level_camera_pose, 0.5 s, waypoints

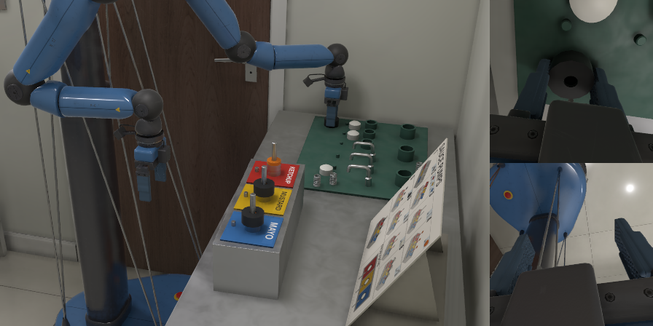R -227 833 1440, 0 100 0, -25 0 -97, 94. L 297 895 2001, 0 100 0, -24 0 -97, 48. Base. Camera 925, 0 47 88, 100 -1 0
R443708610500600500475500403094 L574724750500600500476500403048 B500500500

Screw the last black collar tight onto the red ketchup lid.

L574717748500600500476500403038
